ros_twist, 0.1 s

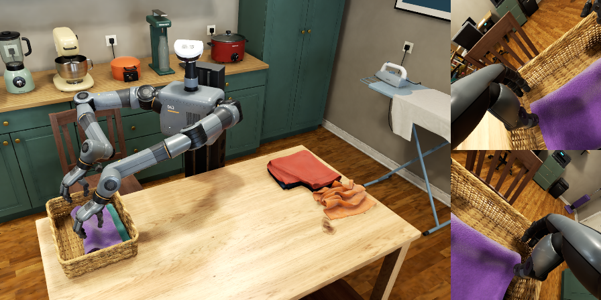R 591 -275 899, -4 3 -100, 78 -63 -4, 47, tips 16 15 123, 26 78 125, 6 78 124, -15 79 121. L 721 -104 898, -3 3 -100, -78 63 5, 47, tips 17 -15 123, 26 -78 125, 6 -78 125, -15 -78 121. Base. Camera 1532 722 1915, -80 -29 -53, -36 93 3

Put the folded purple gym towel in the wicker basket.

right_twist: {linear: {x: 0.006, y: -0.011, z: -0.061}, angular: {x: 0.00, y: 0.00, z: 0.00}}
right_gripper: {position: 0.046}
right_thumb: {thumb_x: 0.000, thumb_y: 0.000, thumb_z: 0.000}
right_index: {index_x: 0.000, index_y: 0.000, index_z: 0.000}
right_middle: {middle_x: 0.000, middle_y: 0.000, middle_z: 0.000}
right_ring: {ring_x: 0.000, ring_y: 0.000, ring_z: 0.000}
left_twist: {linear: {x: 0.007, y: -0.006, z: -0.059}, angular: {x: 0.00, y: 0.00, z: 0.00}}
left_gripper: {position: 0.047}
left_thumb: {thumb_x: 0.000, thumb_y: 0.000, thumb_z: 0.000}
left_index: {index_x: 0.000, index_y: 0.000, index_z: 0.000}
left_middle: {middle_x: 0.000, middle_y: 0.000, middle_z: 0.000}
left_ring: {ring_x: 0.000, ring_y: 0.000, ring_z: 0.000}
cmd_vel: {linear: {x: 0.000, y: 0.000}, angular: {z: 0.00}}
